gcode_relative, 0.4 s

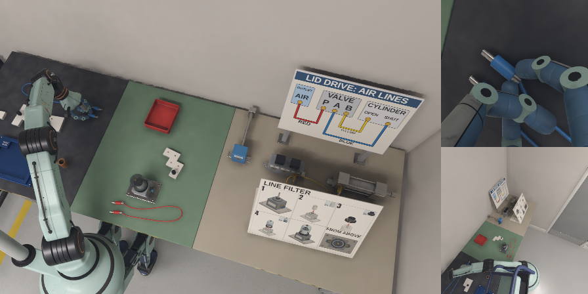R 526 218 13, -2 -44 -90, 5 89 -44, 21, tips 0 28 102, 13 3 143, -13 2 144. Base. Camera -14 -581 1408, 37 11 -92, 28 -96 0

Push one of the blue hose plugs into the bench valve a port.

G91 G1 X0.6 Y0.0 Z-0.1 A0.0 B0.0 C0.0 S40.3
M100 (thumb) 0.0 -0.1 -1.9
M100 (index) 0.4 11.6 1.1
M100 (middle) -1.2 10.8 1.1
